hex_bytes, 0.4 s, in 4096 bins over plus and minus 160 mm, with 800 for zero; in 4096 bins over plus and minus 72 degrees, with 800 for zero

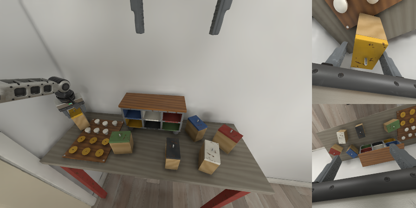R 33 5 213, 0 100 0, -99 0 16, 110. L -462 423 457, -17 97 18, -74 0 -67, 71. Base. Camera 531, 0 62 79, 100 0 0

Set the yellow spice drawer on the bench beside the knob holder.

8008008008008008000007F48067D980080080057E800800800
